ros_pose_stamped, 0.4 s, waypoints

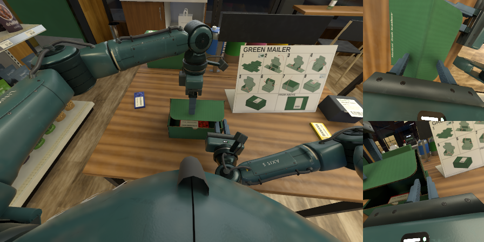R 439 -122 117, 100 -5 -9, -5 -100 -4, 18. L 471 -12 177, -7 0 -100, -100 1 7, 70. Base. Head 3 50. Camera 106 4 515, 64 4 -77, 6 -100 0
right_pose: {position: {x: 0.4393, y: -0.1222, z: 0.1165}, orientation: {x: 0.736, y: -0.033, z: 0.676, w: 0.001}}
right_gripper: {position: 0.0180}
left_pose: {position: {x: 0.4706, y: -0.0121, z: 0.1773}, orientation: {x: 0.705, y: -0.709, z: -0.026, w: 0.025}}
left_gripper: {position: 0.0704}
base: {forward: 0.0000, left: 0.0000, turn_left: 0.000}
head: {pan: 0.057, tilt: 0.875}

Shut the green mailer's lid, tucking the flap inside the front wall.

right_pose: {position: {x: 0.3981, y: -0.1549, z: 0.1242}, orientation: {x: 0.735, y: -0.033, z: 0.677, w: 0.002}}
left_pose: {position: {x: 0.4724, y: -0.0119, z: 0.1617}, orientation: {x: 0.703, y: -0.711, z: 0.011, w: -0.010}}
left_gripper: {position: 0.0703}
base: {forward: 0.0000, left: 0.0001, turn_left: 0.000}
head: {pan: 0.056, tilt: 0.874}
